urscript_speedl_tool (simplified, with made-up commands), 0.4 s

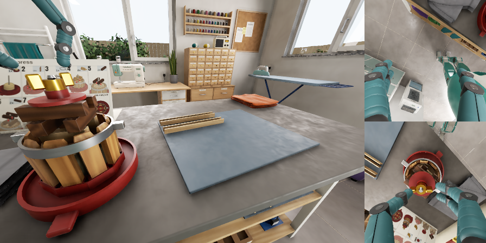R -229 -8 213, 0 100 1, -49 1 -87, 47, tips 0 -34 146, 12 29 147, -12 30 145. L -402 -110 -232, -1 100 0, 74 0 67, 126, tips 0 75 145, 12 -74 147, -12 -74 147. Base. Head -42 26. Camera 1071, 0 44 90, 100 0 0

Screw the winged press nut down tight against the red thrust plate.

right: speedl(in_tool([-0.006, -0.026, -0.001, -0.01, 0.00, -0.70]), a=5)
right: rq_move(171)
right: set_thumb([0.000, 0.004, 0.001])
right: set_index([0.000, 0.000, 0.000])
right: set_middle([0.000, 0.000, 0.000])
left: speedl(in_tool([0.000, 0.000, 0.000, 0.00, 0.00, 0.00]), a=5)
left: rq_move(0)
left: set_thumb([0.000, 0.000, 0.000])
left: set_index([0.000, 0.000, 0.000])
left: set_middle([0.000, 0.000, 0.000])
set_base([0.000, 0.000, 0.000])
set_head([0.00, 0.00])
